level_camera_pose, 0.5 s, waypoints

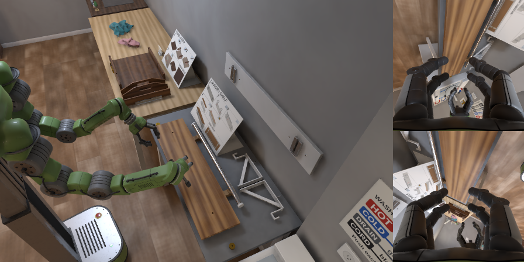R -69 1078 760, 7 75 65, -78 45 -43, 38, tips 18 -27 147, 18 27 147, -18 27 147, -18 -27 147. L -222 1077 933, 62 77 -14, 71 -47 53, 38, tips 18 27 147, 18 -27 146, -18 -27 146, -18 27 146. Base. Camera 2144, 0 74 68, 100 0 0
R483769440507575565422545457038t500500500i500500500m500500500r500500500 L444769483562577486571453553038t500500500i500500500m500500500r500500500 B500500500

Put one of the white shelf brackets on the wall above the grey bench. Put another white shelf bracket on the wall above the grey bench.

R482790439507577564422544455038 L444789485562578488572451550038
